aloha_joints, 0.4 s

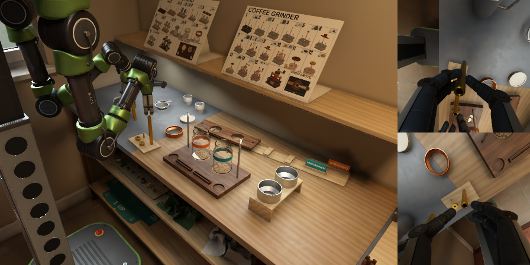R joints -18 -3 133 24 -96 150, 411 -70 1009, 0 0 -100, -54 -84 0, 28, tips 0 -23 146, 12 21 146, -12 22 146. L joints -30 -2 133 -20 -95 -156, 418 68 1016, 0 0 -100, 100 4 0, 4, tips 0 10 145, 12 -12 146, -12 -11 146. Torso joints 678. Base. Camera -253 -1091 1623, 59 62 -52, 73 -68 0
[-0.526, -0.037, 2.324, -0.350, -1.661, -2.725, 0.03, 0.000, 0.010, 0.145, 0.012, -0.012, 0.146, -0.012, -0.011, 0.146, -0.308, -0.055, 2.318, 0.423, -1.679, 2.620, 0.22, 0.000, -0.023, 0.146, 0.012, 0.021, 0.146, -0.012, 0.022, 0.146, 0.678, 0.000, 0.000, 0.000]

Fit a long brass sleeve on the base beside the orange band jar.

[-0.526, -0.036, 2.325, -0.350, -1.662, -2.725, 0.00, 0.000, 0.002, 0.141, 0.012, -0.004, 0.143, -0.012, -0.005, 0.144, -0.311, -0.098, 2.269, 0.415, -1.591, 2.591, 0.22, 0.000, -0.023, 0.145, 0.012, 0.022, 0.147, -0.012, 0.022, 0.146, 0.678, 0.000, 0.000, 0.000]
